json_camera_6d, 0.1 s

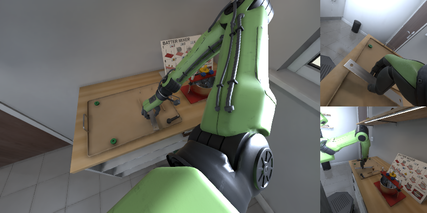R -46 51 597, 0 61 80, -96 21 -16, 24, tips 15 27 124, 24 66 125, 6 66 125, -11 42 56. Base. Head -41 53. Camera 561, 0 -61 -80
{"arm": {"position": [-0.046, 0.051, 0.597], "rotation": [0.265, 0.768, -0.584, -0.964, 0.210, -0.161], "gripper": 0.024, "thumb": [0.015, 0.027, 0.124], "index": [0.024, 0.066, 0.125], "middle": [0.006, 0.066, 0.125], "ring": [-0.011, 0.042, 0.056]}, "base": [0.000, 0.000, 0.000], "head": [-0.713, 0.919]}

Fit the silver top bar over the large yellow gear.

{"arm": {"position": [-0.046, 0.049, 0.594], "rotation": [0.265, 0.768, -0.583, -0.964, 0.210, -0.162], "gripper": 0.009, "thumb": [0.019, 0.055, 0.114], "index": [0.022, 0.051, 0.120], "middle": [0.005, 0.052, 0.119], "ring": [-0.011, 0.043, 0.055]}, "base": [0.000, 0.000, 0.000], "head": [-0.711, 0.919]}
